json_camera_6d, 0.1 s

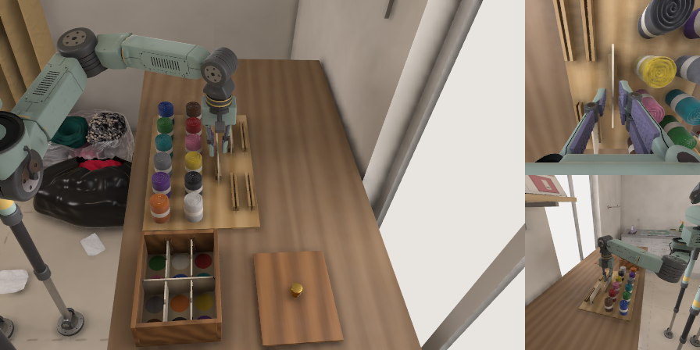R -119 -77 1185, -9 69 72, -99 1 -13, 20. Base. Camera 887, 8 -69 -72
{"arm": {"position": [-0.119, -0.077, 1.185], "rotation": [0.101, 0.723, -0.684, -0.991, 0.014, -0.132], "gripper": 0.020}, "base": [0.000, 0.000, 0.000]}

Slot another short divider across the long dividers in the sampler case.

{"arm": {"position": [-0.120, -0.071, 1.192], "rotation": [0.101, 0.726, -0.680, -0.992, 0.019, -0.127], "gripper": 0.000}, "base": [0.000, 0.000, 0.000]}
